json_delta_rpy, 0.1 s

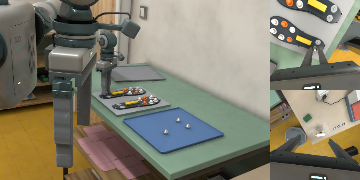R 394 -455 321, 0 0 -100, 0 -100 0, 128. L 321 504 31, 0 1 -100, -39 -92 0, 23. Base. Camera 503 -921 595, -2 93 -36, 100 5 7

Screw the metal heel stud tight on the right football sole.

{"left": {"position": {"x": 0.0, "y": 0.0, "z": 3.8}, "rotation": {"roll": 0.0, "pitch": 0.1, "yaw": 6.2}, "grip": 0.25}}
